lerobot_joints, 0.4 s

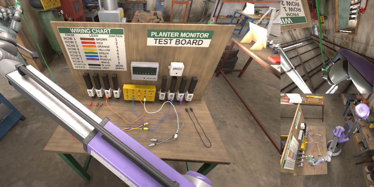R joints -49 110 300 -118 -46 -29, 715 517 1607, 47 -51 72, 75 66 -2, 0, tips 17 36 122, 16 60 122, 7 32 70, -8 28 64, -17 31 56. Torso joints 705. Base. Camera 38 157 1691, 73 -14 -67, -19 -98 0
{"j1.pos": -49.0, "j2.pos": 110.4, "j3.pos": 299.8, "j4.pos": -118.2, "j5.pos": -46.1, "j6.pos": -29.0, "grip.pos": 0, "thumb_x.pos": 17.3, "thumb_y.pos": 36.4, "thumb_z.pos": 121.7, "index_x.pos": 16.1, "index_y.pos": 59.9, "index_z.pos": 121.7, "middle_x.pos": 6.8, "middle_y.pos": 32.2, "middle_z.pos": 70.2, "ring_x.pos": -8.1, "ring_y.pos": 28.5, "ring_z.pos": 64.4, "little_x.pos": -17.0, "little_y.pos": 31.2, "little_z.pos": 56.1, "t1.pos": 705.4, "forward.pos": 0.0, "left.pos": 0.0, "turn_left.pos": 0.0}

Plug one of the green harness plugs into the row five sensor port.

{"j1.pos": -49.0, "j2.pos": 110.4, "j3.pos": 299.8, "j4.pos": -118.2, "j5.pos": -46.1, "j6.pos": -29.0, "grip.pos": 0, "thumb_x.pos": 20.5, "thumb_y.pos": 66.4, "thumb_z.pos": 105.7, "index_x.pos": 22.8, "index_y.pos": 27.7, "index_z.pos": 106.0, "middle_x.pos": 6.7, "middle_y.pos": 32.1, "middle_z.pos": 70.7, "ring_x.pos": -8.3, "ring_y.pos": 28.5, "ring_z.pos": 62.9, "little_x.pos": -16.6, "little_y.pos": 31.2, "little_z.pos": 56.8, "t1.pos": 705.4, "forward.pos": 0.0, "left.pos": -0.1, "turn_left.pos": 0.0}
